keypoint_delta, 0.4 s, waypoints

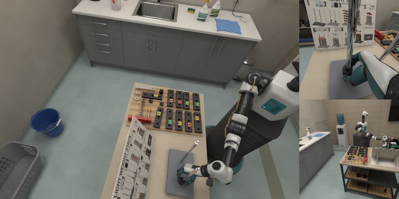R 258 980 163, -33 85 -41, -78 0 63, 28, tips 15 24 124, 24 67 126, 6 68 125, -10 43 56, -22 42 51. Base. Camera 1048, 6 80 60, 100 -7 0

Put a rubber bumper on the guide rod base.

R500523500488500509512499489t502511498i499493498m500495498r500500500l500500500 B500500500
